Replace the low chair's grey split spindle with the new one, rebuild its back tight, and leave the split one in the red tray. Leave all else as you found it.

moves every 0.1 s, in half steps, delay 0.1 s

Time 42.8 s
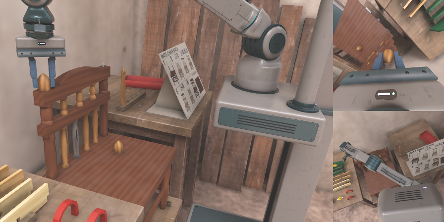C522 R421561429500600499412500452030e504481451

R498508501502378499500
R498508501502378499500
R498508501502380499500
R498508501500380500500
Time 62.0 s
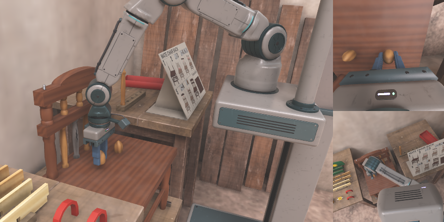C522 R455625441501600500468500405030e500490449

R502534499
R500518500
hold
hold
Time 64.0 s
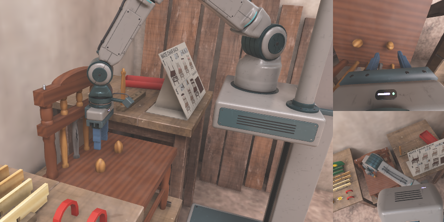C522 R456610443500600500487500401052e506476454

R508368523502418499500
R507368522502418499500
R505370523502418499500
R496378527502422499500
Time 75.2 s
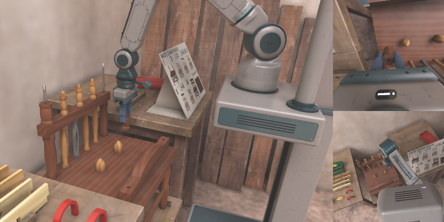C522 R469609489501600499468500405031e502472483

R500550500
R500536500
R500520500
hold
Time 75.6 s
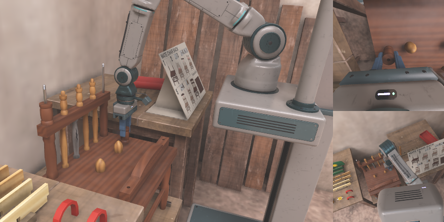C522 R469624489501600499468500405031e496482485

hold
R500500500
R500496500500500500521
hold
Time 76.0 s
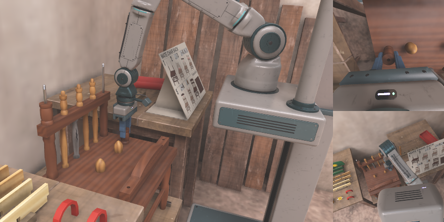C522 R469625489501600500468500405031e496483485

hold
hold
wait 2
R499470498
R496442491
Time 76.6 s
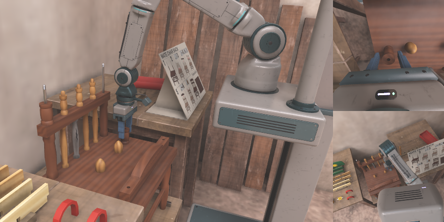C522 R469625489501600500468500405052e496482485

R488428467
R478430440
R468432414
R462434396
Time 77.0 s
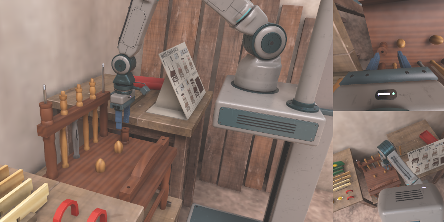C522 R466611482500600499469500405052e503472478

R460436386
R458438387
R458438387
R458436387
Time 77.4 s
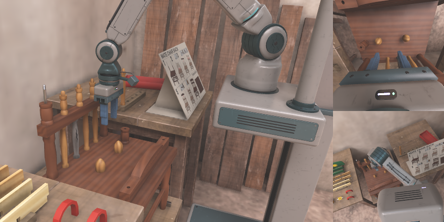C522 R459598462501600500469500405052e510467461

R460436386
R458438391
R452446407
R442458428
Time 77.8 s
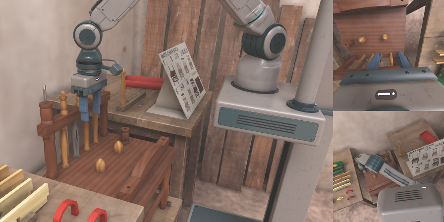C522 R449583435501600500469500405052e514467450

R428474463
R419488495
R417500515
R424506523
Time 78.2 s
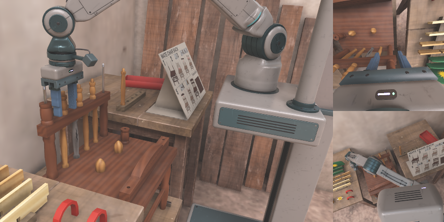C522 R434576425501600500469501405052e508477447

R447512518
R469516511
R489510505
R497504502500500500460
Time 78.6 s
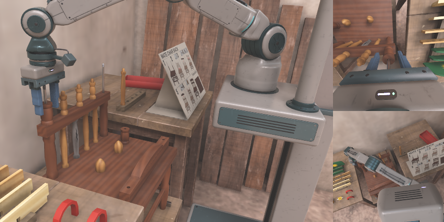C522 R422579429501600500469500405052e501489450

R500500500500500500460
R500500500500500500460
R500500500500500500490
R500500500500500500490
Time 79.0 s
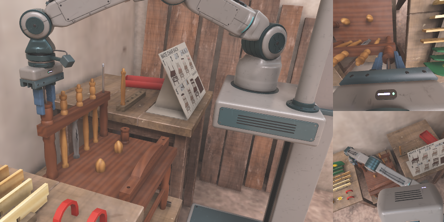C522 R421579429501600500469500405031e500489450

R500500500500500500490
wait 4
R500470500
R500436500
R503400501
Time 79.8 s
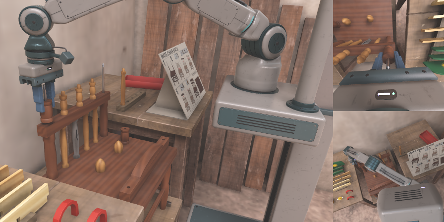C522 R421575429501600500469500405031e501488450

R503382501
R503386501500500500500
R507404500
R527436497
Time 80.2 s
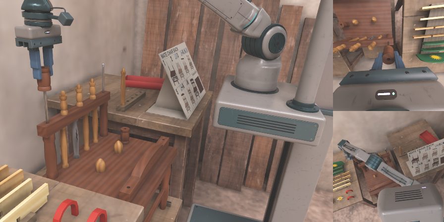C522 R421552429501600500469500405031e505479452

R552470492e546440490
R582498490e567424485
R601520487
R593546490
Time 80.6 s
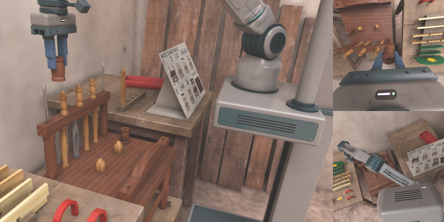C522 R432546427501600500469500405031e514467451

R570574491
R537606495
R513624499
R503634501
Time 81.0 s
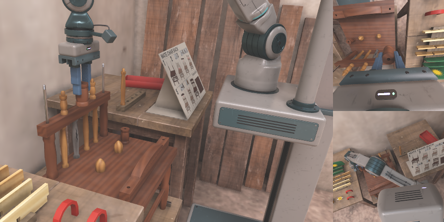C522 R448565425501600500469500405031e521461448

R500634500
R500634500
R500634500
R500630500
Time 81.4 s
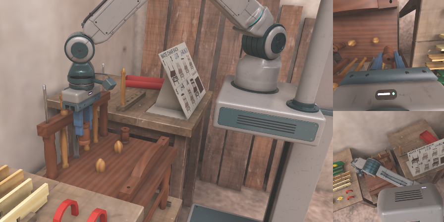C522 R448595425502600500468501405031e511475444

R498620501
R500596500
R500572500
R500550500
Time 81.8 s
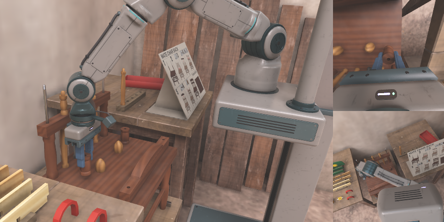C522 R448619425501600500469500405031e503492442

R500536500
R500518500
hold
hold
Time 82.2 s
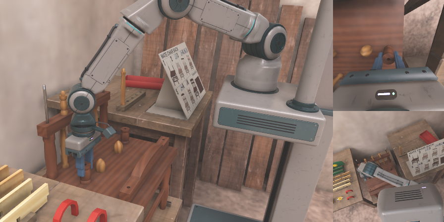C522 R448625425501600500468500405031e501498441

R500500500
hold
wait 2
R500500500500500500521
hold
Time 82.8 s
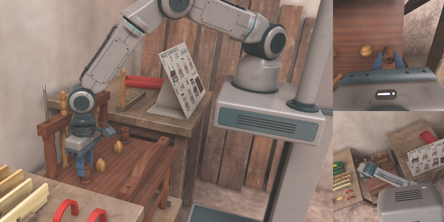C522 R448625425501600500468500405031e501498441

hold
hold
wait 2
R501474502500498500500
R503444505500492500500
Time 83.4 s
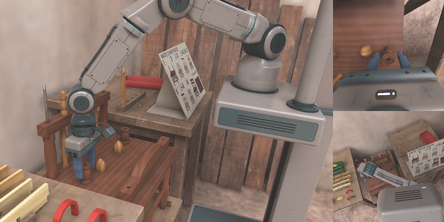C522 R448625425501600500468500405052e501498441

R508412516500472500500
R514394529500446500500
R520384542500426500500
R523382550500412500500
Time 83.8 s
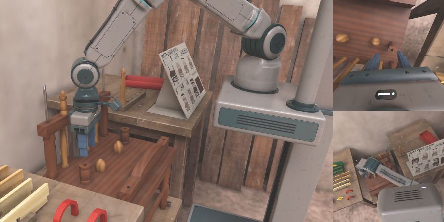C522 R450605430501600500497500400052e505483446

R524382551502406499500
R521382551502406499500
R515388552502408499500
R505398559501414497500
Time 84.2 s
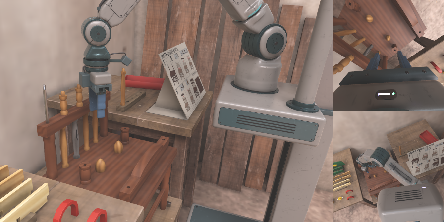C522 R454579440500600500561500421052e513462462

R477422565501430497500
R448446571500446500500
R425474572500462500500
R417494570500476500500
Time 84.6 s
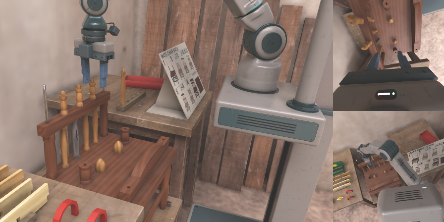C522 R447564455500600500591500459052e517455477

R429518556500486500500
R451538539500492500500
R474560519
R491576508
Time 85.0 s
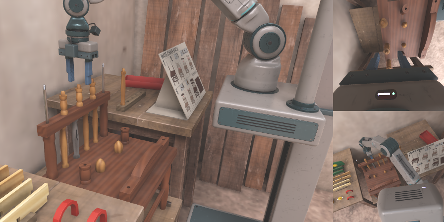C522 R434569465501600499595499469052e508464483

R498582501
R500578500
R500560500
R500540500
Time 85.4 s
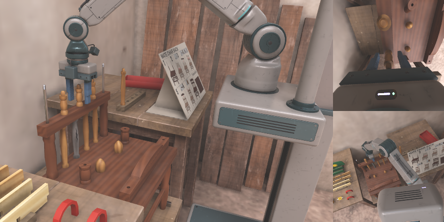C522 R433586466501600500595499468052e502473483

R502518499500498500500
R502506499500498500460
R500500500500500500460
R500498500500502500460
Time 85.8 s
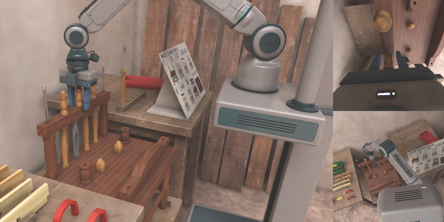C522 R434590465501600500595499469032e500476483

R500498500500500500490
R500498500500500500490
R500498500500500500490
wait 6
R501496502
hold
hold
R500498500
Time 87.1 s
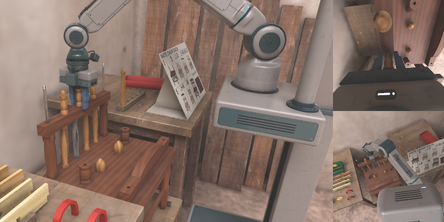C522 R434590466501600500595499469032e500476483

hold
R500494500
R500478500
R500458500
R503434501
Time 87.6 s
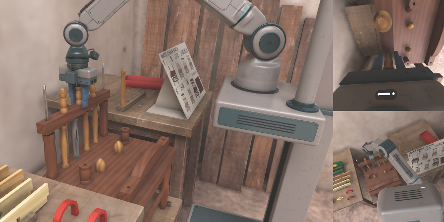C522 R433587465501600500595499469032e500475483

R501418502
R501408502
R500406500
R502404499
